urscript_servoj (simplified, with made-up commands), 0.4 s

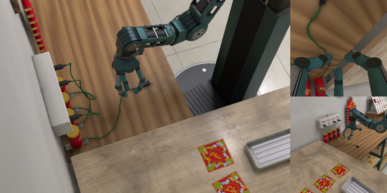R joints 3 21 96 -11 -110 -88, 521 25 105, 18 48 -86, 8 86 50, 30, tips 0 -23 153, 20 11 152, -20 12 152. Torso joints 745. Base. Camera 886 696 1479, -26 -40 -88, -84 54 0
servoj([0.0601, 0.3659, 1.6674, -0.1955, -1.9246, -1.5372])
rq_move(204)
set_thumb([0.000, -0.023, 0.153])
set_index([0.020, 0.011, 0.152])
set_middle([-0.020, 0.012, 0.152])
set_torso([0.745])
set_base([0.000, 0.000, 0.0000])

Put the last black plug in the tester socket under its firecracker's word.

servoj([0.0176, 0.4818, 1.4009, -0.3572, -1.9475, -1.8418])
set_index([0.020, 0.012, 0.152])
set_middle([-0.021, 0.011, 0.152])
set_base([0.000, 0.000, 0.0001])
